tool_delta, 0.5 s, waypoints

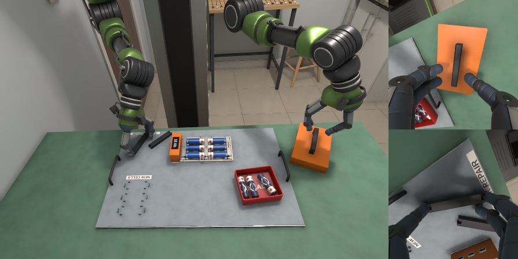R -214 548 513, 0 100 1, 47 0 89, 79, tips 0 -47 145, 12 55 146, -12 43 147. L 332 477 476, -14 99 7, 89 15 -43, 34, tips 0 26 145, 12 -25 146, -12 -25 146. Base. Camera 574, -4 70 72, 100 6 0

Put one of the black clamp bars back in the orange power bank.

R442520448500499491484t500516499i500477500m500491500 L500500500500500500501t500500500i500500500m500500500 B500500500
